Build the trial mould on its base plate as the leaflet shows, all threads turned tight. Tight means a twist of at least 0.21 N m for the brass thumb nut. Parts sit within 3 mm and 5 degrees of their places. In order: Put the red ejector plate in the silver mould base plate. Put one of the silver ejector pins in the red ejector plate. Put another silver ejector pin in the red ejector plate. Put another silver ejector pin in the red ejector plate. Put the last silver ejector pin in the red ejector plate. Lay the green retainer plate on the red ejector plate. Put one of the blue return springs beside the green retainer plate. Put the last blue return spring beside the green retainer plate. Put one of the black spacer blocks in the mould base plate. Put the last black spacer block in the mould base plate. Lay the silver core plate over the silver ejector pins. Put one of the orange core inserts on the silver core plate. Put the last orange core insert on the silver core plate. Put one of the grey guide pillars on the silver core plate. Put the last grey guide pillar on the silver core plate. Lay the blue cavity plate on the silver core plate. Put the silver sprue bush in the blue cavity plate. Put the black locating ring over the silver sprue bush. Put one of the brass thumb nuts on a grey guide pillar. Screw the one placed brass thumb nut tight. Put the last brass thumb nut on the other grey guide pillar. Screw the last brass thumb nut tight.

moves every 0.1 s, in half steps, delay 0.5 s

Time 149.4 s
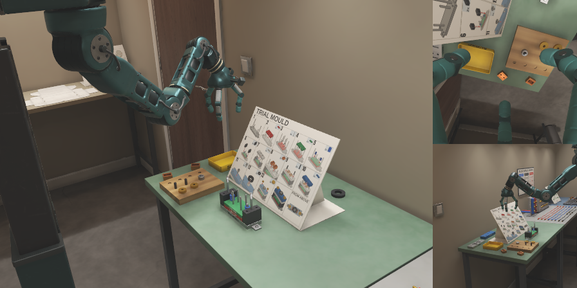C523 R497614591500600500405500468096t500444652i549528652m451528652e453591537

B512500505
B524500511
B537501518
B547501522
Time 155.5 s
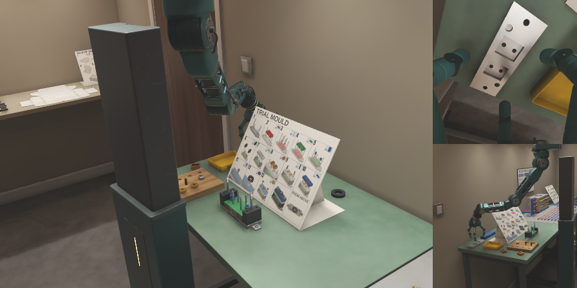C523 R531670649500600499415499448096t500444652i549528652m451528652e496601577

hold
hold
hold
R491506494
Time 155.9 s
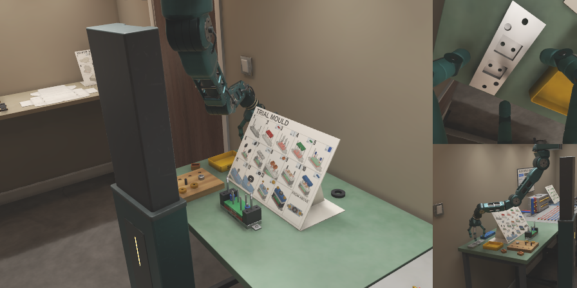C523 R529668648500600500415500448096t500444652i549528652m451528652e496601576

R490518493
R490524493
R491520494
R492512496
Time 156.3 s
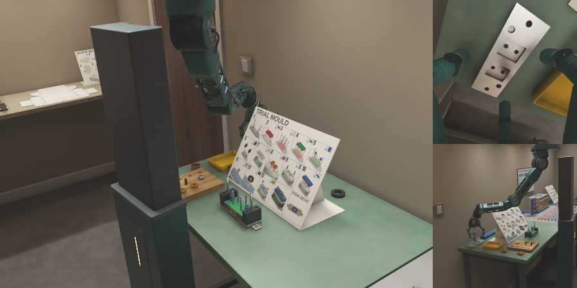C523 R530669648500600500415500448096t500444652i549528652m451528652e496601577

hold
hold
hold
hold
